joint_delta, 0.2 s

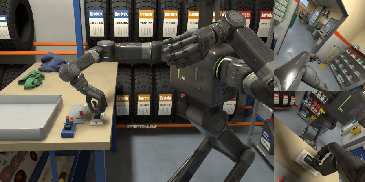R joints 93 35 -97 73 126 -101 -117, 455 -193 57, 0 2 -100, -91 42 1, 15, tips 15 31 124, 24 61 126, 6 62 125, -10 40 66, -22 39 60. L joints 90 67 -32 135 -121 95 -45, 423 264 436, 77 -56 -29, -58 -81 4, 96, tips 15 12 123, 21 -106 124, 4 -106 125, -13 -107 122, -28 -104 102. Torso joints 284. Base. Camera 858 812 580, -49 -79 -37, -85 52 1

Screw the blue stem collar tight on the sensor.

R510453483479459431376492t500504500i500494500m500495500r500499500l500500499 L499501500501500499501500 B500500500
